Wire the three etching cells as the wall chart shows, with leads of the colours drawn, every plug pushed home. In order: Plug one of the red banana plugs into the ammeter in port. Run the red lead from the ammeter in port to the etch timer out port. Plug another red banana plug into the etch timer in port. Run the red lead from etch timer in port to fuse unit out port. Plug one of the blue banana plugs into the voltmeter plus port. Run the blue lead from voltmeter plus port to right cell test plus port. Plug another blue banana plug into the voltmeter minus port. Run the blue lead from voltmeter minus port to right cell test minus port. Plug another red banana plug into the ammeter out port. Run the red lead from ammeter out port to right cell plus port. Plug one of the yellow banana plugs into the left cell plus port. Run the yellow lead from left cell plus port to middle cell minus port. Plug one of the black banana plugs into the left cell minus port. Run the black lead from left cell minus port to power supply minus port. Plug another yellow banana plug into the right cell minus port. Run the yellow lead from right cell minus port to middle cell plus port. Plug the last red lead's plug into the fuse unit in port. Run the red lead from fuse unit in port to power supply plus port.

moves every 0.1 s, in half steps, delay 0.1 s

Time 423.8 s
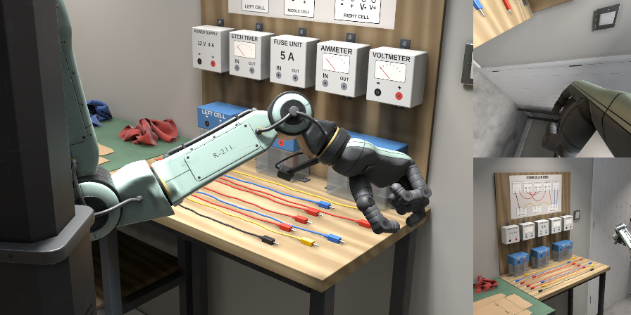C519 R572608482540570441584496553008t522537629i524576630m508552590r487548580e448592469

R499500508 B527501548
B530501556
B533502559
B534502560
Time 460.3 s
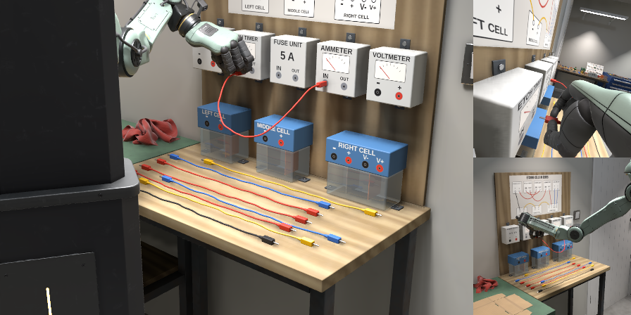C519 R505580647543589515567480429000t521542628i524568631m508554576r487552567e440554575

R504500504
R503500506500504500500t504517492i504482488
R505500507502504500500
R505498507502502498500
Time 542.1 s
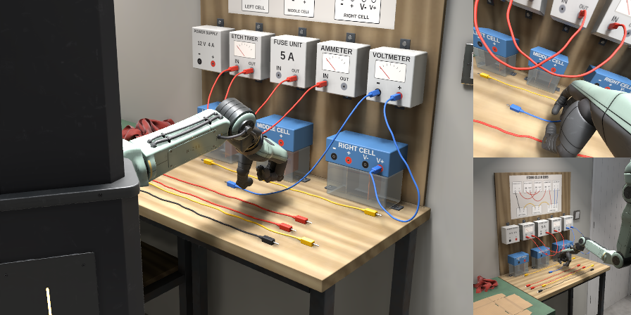C519 R514636600486595528575492566009t522536629i524577631m508552589r487548580e436592507

R474510538501510508500
R482510524502506504500
R487510511
hold
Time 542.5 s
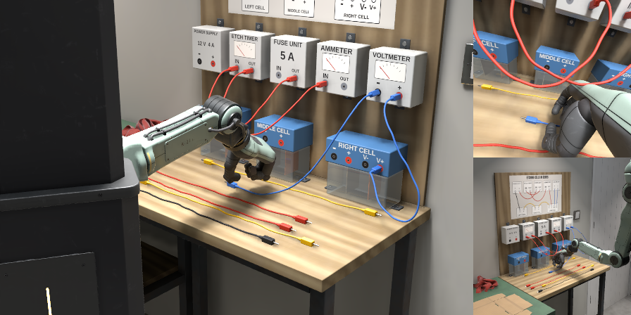C519 R506638612480593531583500555009t522536629i524577631m508552589r487548580e436591510

hold
R498500504
R488506519500502502500
R479514534
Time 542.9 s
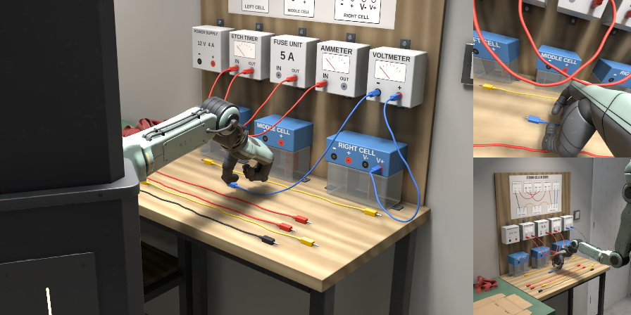C519 R505639612480593531583500555009t522536629i524577631m508552589r487548580e436591510

R476526540500502500500
R479534534
R486532519500502500500
R496526504
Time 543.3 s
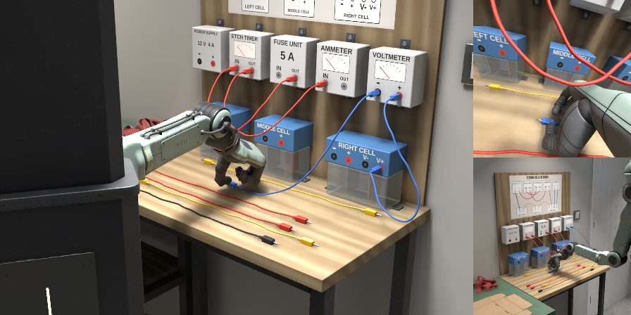C519 R500644620480593531584500554009t522536629i524577631m508552589r487548580e437591514

R500514498
R500506498
hold
Ri500499500
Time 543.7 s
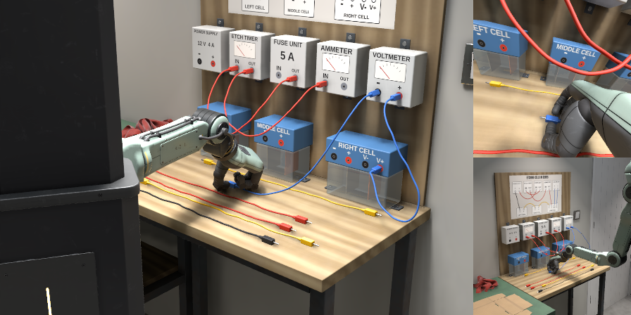C519 R500647621480593532585500553009t523536628i524577631m508552589r487548580e437590514

Rt500501500i500498500
Rt500504500i501495500
hold
Ri500495500
Ri500495500
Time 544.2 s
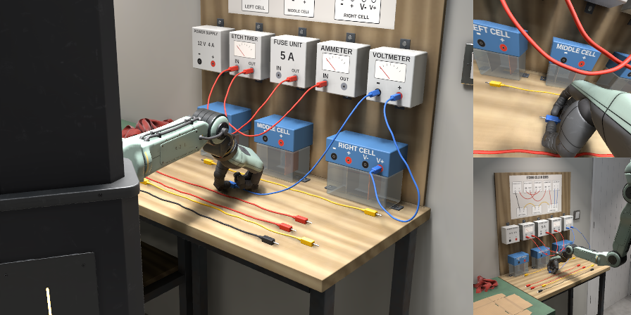C519 R500647621480593532585500553004t523539628i525572630m508552589r487548580e437590514

Rt499502500i500495500
Rt499499500i500500501
Rt500505498i501495497m500500499r500500499
Rt501511495i502489494m500500496r500500496
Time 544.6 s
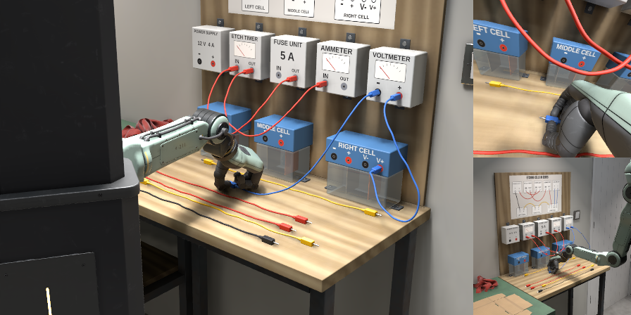C519 R500647621480593532585500553001t523540628i524568631m508552589r487548580e437590514

Rt501517492i503485491
Rt501515492m500500496r500500496
R500496498t501517492i503483491m500500496r500500497
R500488496500502500500m500500496r500500497
